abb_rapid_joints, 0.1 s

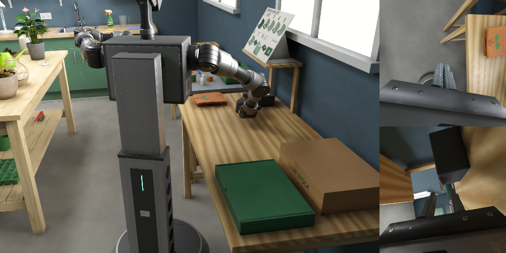R joints 54 41 -116 66 59 -40 -7, 695 -443 894, 98 -21 -5, -4 1 -100, 34. L joints 95 40 -97 113 -69 -12 -16, 553 213 1022, 32 -18 -93, 2 -98 20, 3. Torso joints 801. Base. Camera -1478 -505 1658, 89 19 -41, 20 -98 -2
T_ROB_R: MoveAbsJ [53.8,41.3,-116.3,66.1,58.7,-40.2,-6.8], vmax, fine, tool0;
T_ROB_R: g_MoveTo 33.5;
T_ROB_L: MoveAbsJ [95.0,40.2,-96.8,112.9,-69.2,-12.3,-15.8], vmax, fine, tool0;
T_ROB_L: g_MoveTo 3.2;
Set_torso [800.8];
Set_base [0.0,0.0,0.0];

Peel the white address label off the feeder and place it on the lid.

T_ROB_R: MoveAbsJ [53.4,39.5,-115.0,61.2,56.4,-38.5,-4.2], vmax, fine, tool0;
T_ROB_R: g_MoveTo 30.5;
T_ROB_L: g_MoveTo 6.6;
Set_base [0.2,0.0,0.0];
